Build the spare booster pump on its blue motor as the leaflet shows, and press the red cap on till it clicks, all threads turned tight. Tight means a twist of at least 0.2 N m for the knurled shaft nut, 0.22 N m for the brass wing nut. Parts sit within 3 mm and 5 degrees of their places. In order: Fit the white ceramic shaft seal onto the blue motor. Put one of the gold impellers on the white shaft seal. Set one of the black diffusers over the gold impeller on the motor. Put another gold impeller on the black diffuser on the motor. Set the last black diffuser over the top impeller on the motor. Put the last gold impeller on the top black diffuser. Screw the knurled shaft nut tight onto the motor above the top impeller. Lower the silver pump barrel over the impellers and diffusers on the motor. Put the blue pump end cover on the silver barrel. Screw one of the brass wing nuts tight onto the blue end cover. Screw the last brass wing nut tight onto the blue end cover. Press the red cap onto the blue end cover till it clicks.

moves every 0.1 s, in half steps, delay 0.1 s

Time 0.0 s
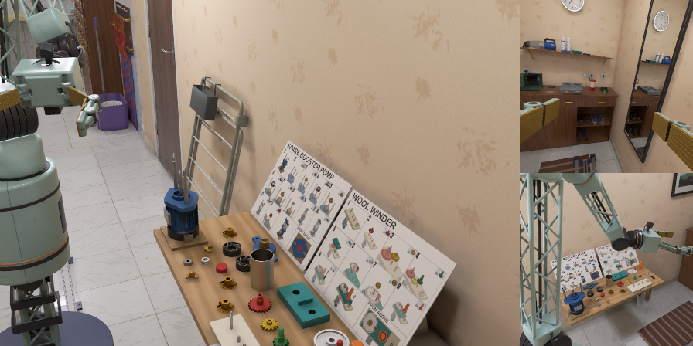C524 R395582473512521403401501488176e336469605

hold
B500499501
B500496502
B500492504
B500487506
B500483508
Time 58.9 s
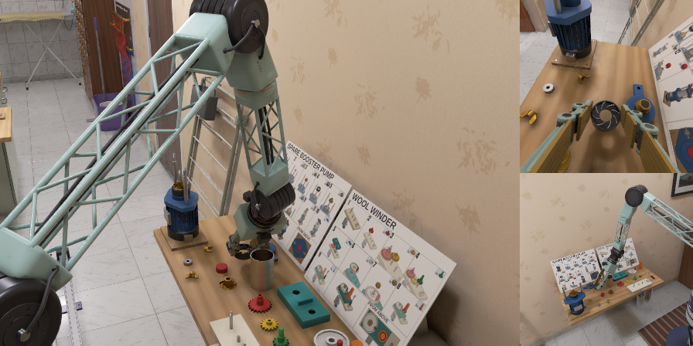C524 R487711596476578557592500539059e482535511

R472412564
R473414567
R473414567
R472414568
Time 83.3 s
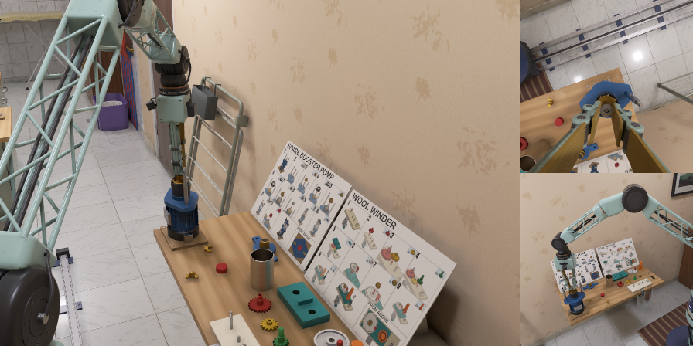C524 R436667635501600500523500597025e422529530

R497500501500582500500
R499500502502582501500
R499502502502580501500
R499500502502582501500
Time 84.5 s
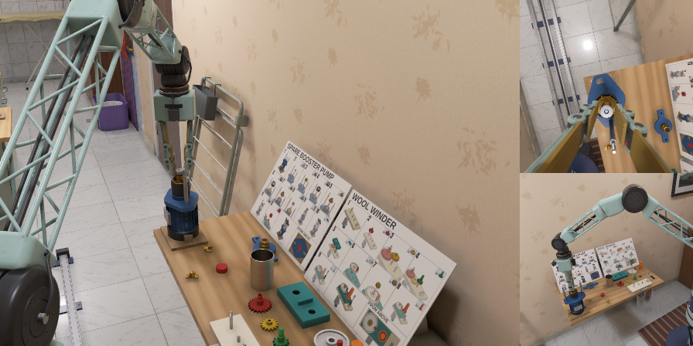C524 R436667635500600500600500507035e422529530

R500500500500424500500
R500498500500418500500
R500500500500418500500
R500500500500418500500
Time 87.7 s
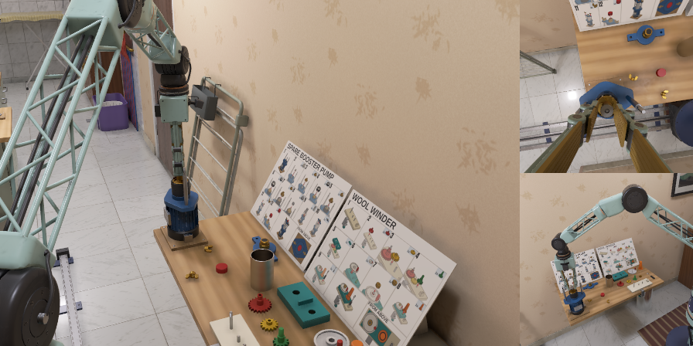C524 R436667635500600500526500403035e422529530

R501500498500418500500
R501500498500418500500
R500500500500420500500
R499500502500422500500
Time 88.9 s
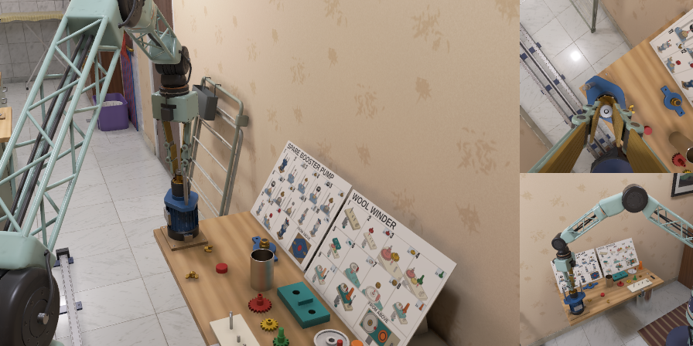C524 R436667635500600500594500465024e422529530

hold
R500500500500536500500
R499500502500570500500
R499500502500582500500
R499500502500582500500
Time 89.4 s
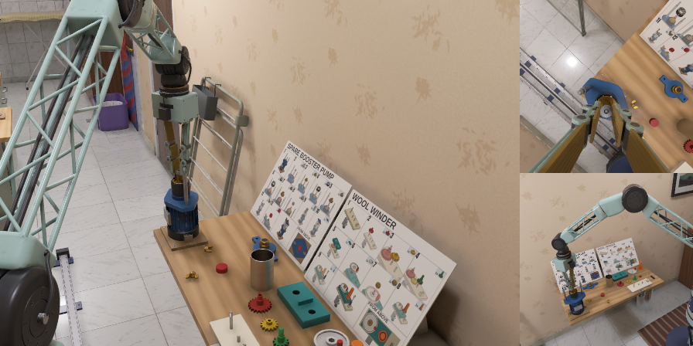C524 R436667635500600500577500436024e422529530

R499500502500582500500
R499500502500582500500
R497500501500582500500
R497500501500582500500
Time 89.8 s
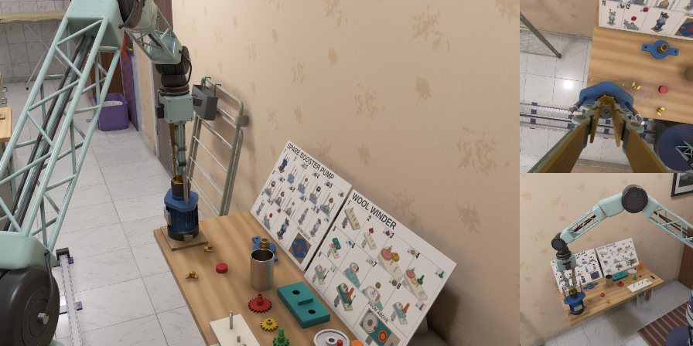C524 R436667635500600500525500403024e422529530

R499500502500582500500
R499500502500582500500
R499500502500582500500
R497500501500582500500
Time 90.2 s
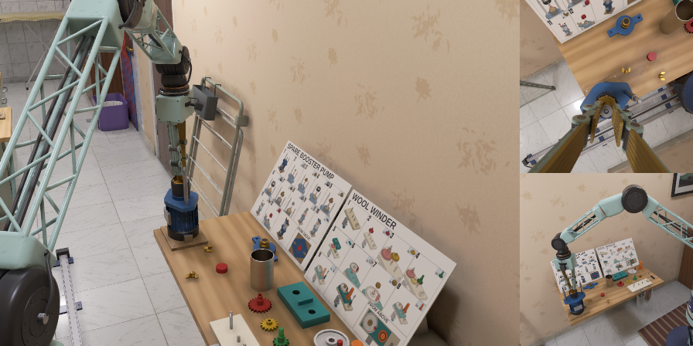C524 R436667635500600500457500410024e422530530

R497500501502582501500
R499500502502582501490
R499500502500582500500
R499500502500582500500
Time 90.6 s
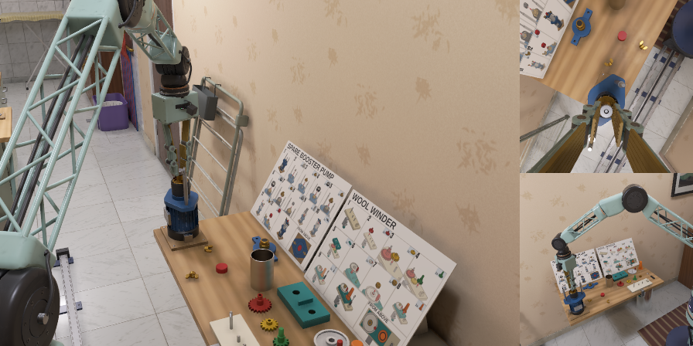C524 R436667635500600500413500451024e422529530

R499500502500582500500
R499500502502584501500
R499500502502582501500
R499500502502582501500
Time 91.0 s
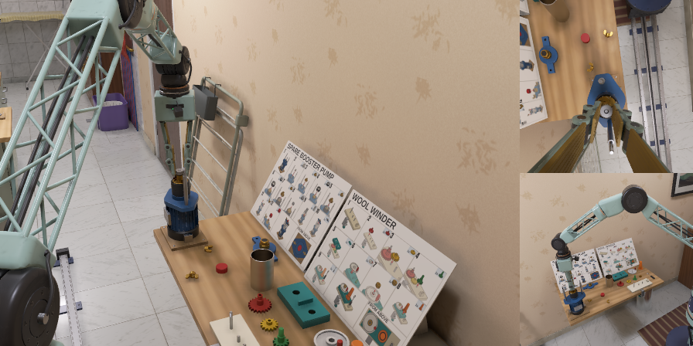C524 R436667635500600500401500511024e422529530

R499500502500582500500
R499500502500582500500
R499500502500582500500
R499500502500582500500
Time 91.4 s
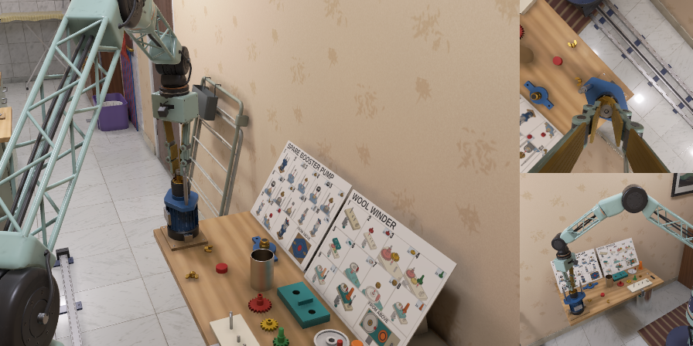C524 R436667635500600500421500561024e422530530

R499500502500582500500
R499500502500582500500
R499500502501582498500
R499500502501582498500
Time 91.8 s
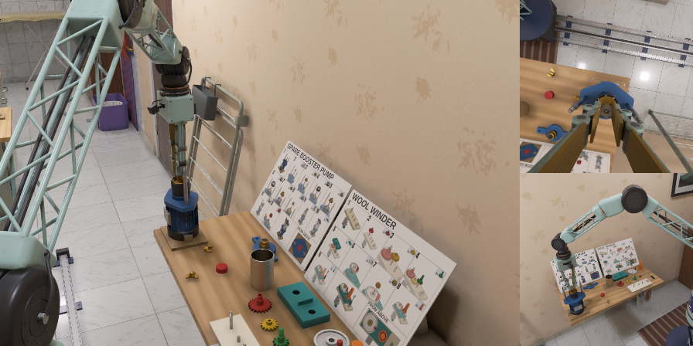C524 R436667635500600500478500598024e422530530

R499500502500582500500
R499500502502582501500
R499500502502582501500
R499500502502582501500
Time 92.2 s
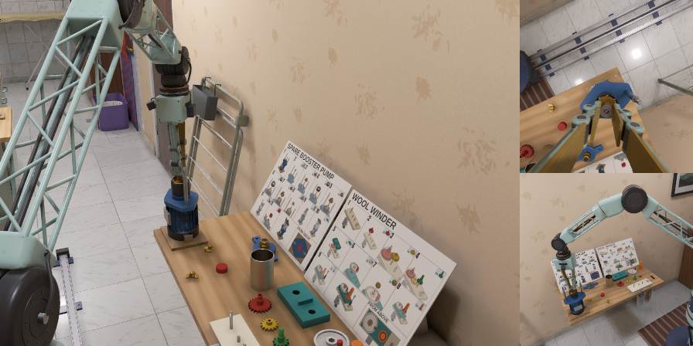C524 R436667635501600500532500595024e422530530

R500500500502582501500
R500500500500582500500
R499500502500582500500
R499500502500582500500
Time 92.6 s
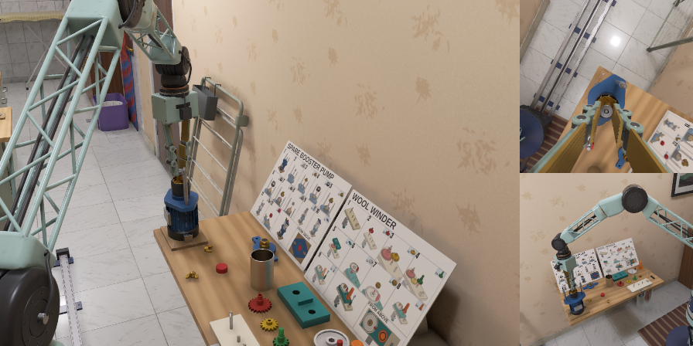C524 R436667635500600499585500552024e422530530

R499500502502582501500
R500500500502572501510
R500500500501542498500
hold
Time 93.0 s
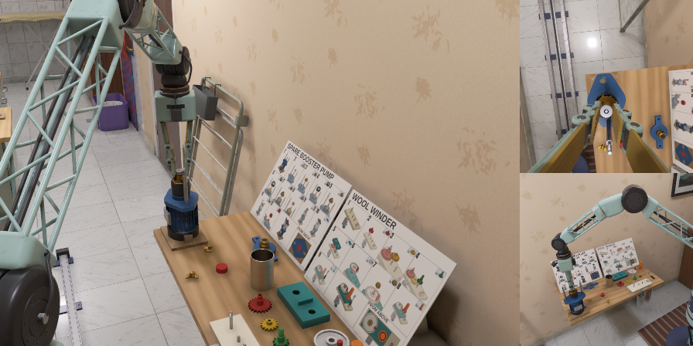C524 R436667635500600500600500506027e422529530

R499500502500500500500
R500500500500488500500
R500500500500458500500
R500500500500430500500
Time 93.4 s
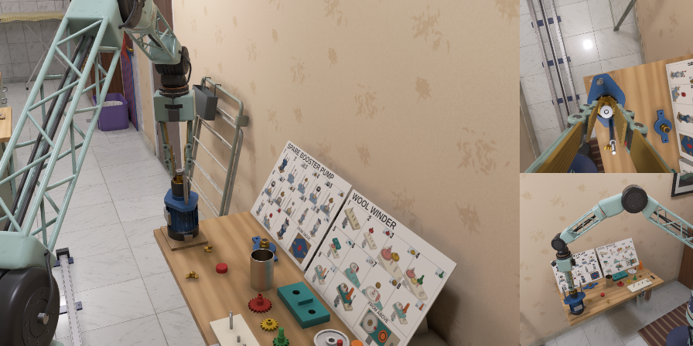C524 R436667635500600500599500512034e422530530

R500500500500418500500
R500500500500418500500
R500500500500418500500
R501500498499418502500
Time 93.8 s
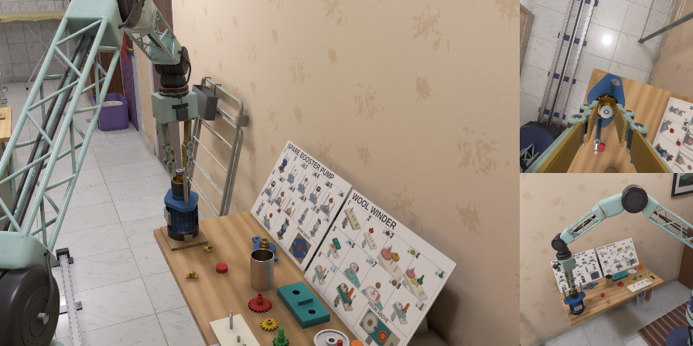C524 R436667635501600500570499572034e422529530

R500500500499418502500
R500500500500418500500
R500500500500418500500
R500500500500418500500
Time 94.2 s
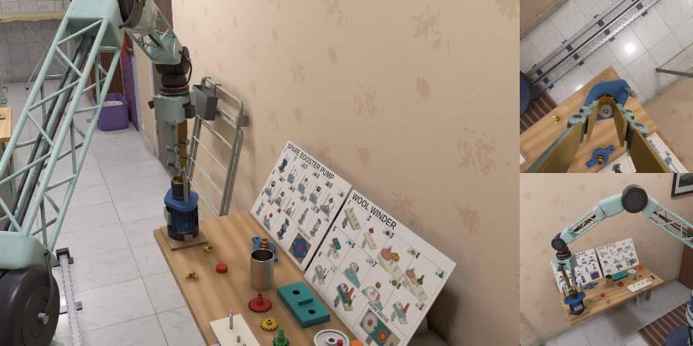C524 R436667635500600500515500599034e422529530

R500500500500418500500
R500500500500418500500
R500498500500418500500
R500500500500418500500
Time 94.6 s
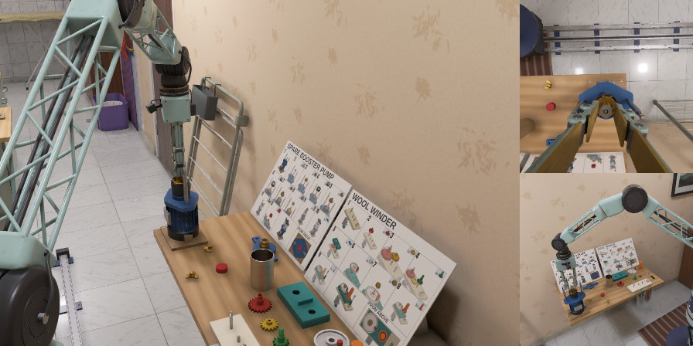C524 R436667635500600500461500592034e422529530

R500500500500418500500
R500500500500420500500
R500500500500420500500
R500500500500418500500
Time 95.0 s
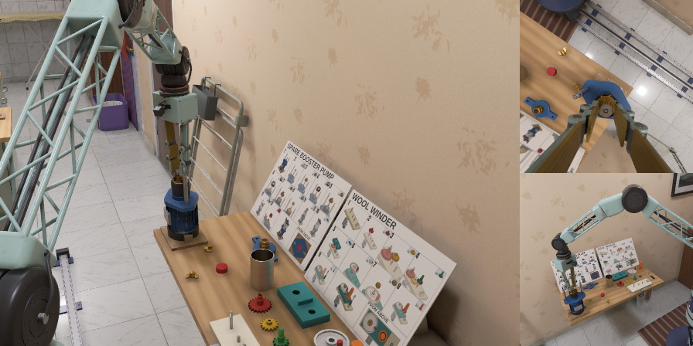C524 R436667635500600500415500553034e422529530

R500500500500418500500
R500500500500418500500
R500500500500418500500
R500500500500418500500
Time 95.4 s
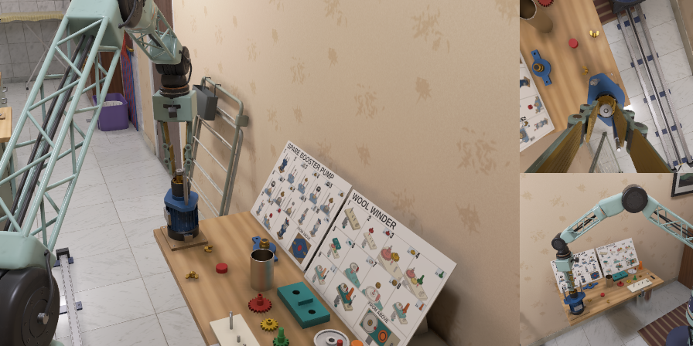C524 R436667635500600500400500494034e422529530

R500500500500418500500
R500498500500418500500
R500500500500418500500
R500500500501418498500
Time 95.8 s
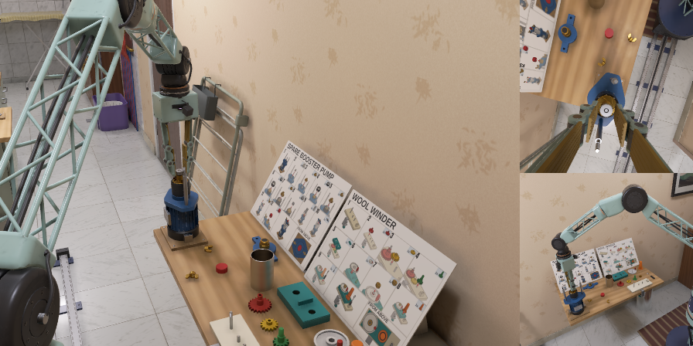C524 R436667635500600500422500437034e422529530

R500500500501418498500
R500500500500418500500
R500500500500420500500
R500500500500420500500
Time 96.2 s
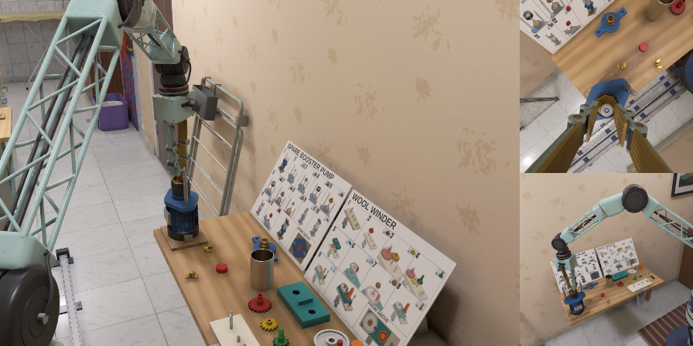C524 R436667635500600500474500404034e422529530

R500498500500418500500
R500500500500418500500
R500500500500418500500
R500500500500418500500
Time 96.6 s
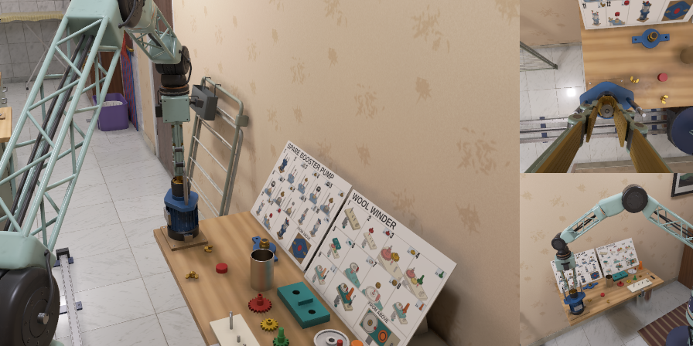C524 R436667635500600500541500409034e422529530

R500500500500418500500
R500500500500420500500
R500500500500418500500
R500500500500434500500
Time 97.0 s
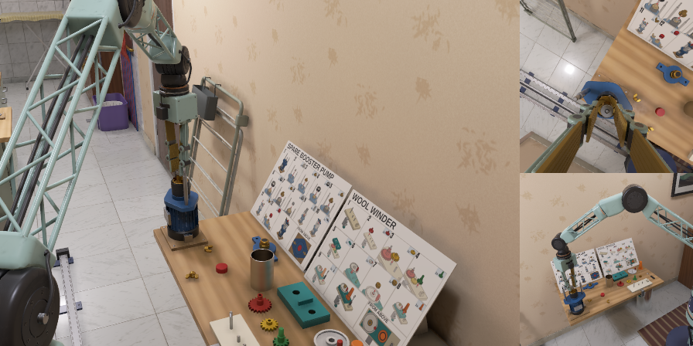C524 R436667635500600500582500443034e422529530

R500500500500466500500
hold
hold
R500502500500502500482
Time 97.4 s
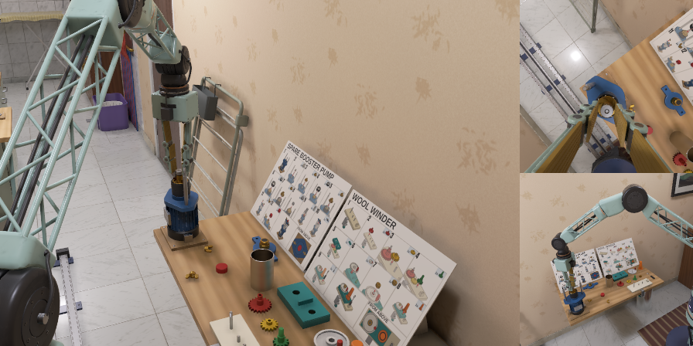C524 R436667635500600500593500464034e422529530

hold
hold
hold
hold
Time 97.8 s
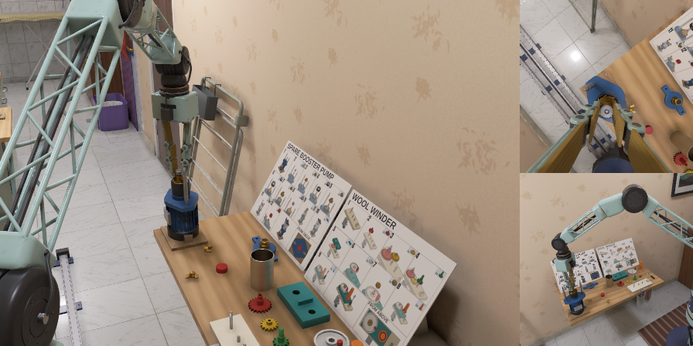C524 R436667635500600500593500463025e422529530

hold
hold
hold
R498498499500534500500
R498498499500568500500
